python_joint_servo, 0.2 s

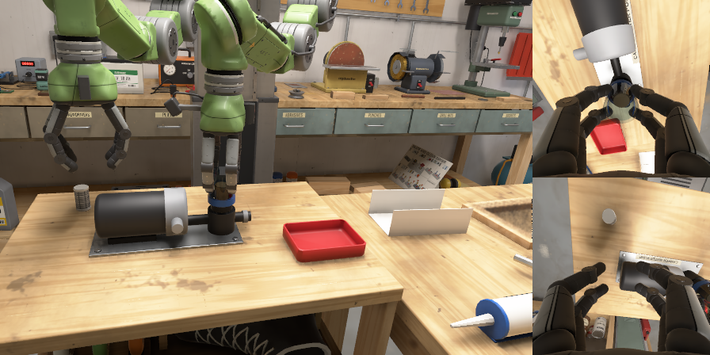R joints 20 -6 69 50 120 148 0, 502 -350 130, 0 0 -100, -18 98 0, 41, tips 18 -29 146, 18 28 147, -18 28 147, -18 -28 147. L joints -37 44 5 56 131 133 153, 539 -146 96, 0 0 -100, -97 26 0, 23, tips 19 19 145, 18 -20 145, -18 -20 145, -18 20 145. Torso joints 803. Base. Camera 1134 -247 348, -89 27 -37, 26 96 6
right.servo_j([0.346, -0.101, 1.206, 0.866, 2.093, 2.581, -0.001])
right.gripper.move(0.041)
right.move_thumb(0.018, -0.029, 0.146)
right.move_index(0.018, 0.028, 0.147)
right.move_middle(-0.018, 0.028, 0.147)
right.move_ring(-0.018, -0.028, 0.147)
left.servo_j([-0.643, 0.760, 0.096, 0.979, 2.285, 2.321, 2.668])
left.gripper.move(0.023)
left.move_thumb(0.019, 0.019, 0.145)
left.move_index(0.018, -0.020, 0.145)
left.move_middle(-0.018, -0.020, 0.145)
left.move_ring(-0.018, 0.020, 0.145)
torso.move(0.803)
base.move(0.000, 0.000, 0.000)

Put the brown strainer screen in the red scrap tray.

right.gripper.move(0.042)
right.move_index(0.018, 0.029, 0.147)
right.move_middle(-0.018, 0.029, 0.147)
right.move_ring(-0.018, -0.029, 0.147)
left.servo_j([-0.644, 0.760, 0.115, 0.983, 2.258, 2.360, 2.639])
left.gripper.move(0.009)
left.move_thumb(0.017, -0.002, 0.136)
left.move_index(0.020, 0.014, 0.128)
left.move_middle(-0.016, 0.013, 0.129)
left.move_ring(-0.016, -0.013, 0.129)
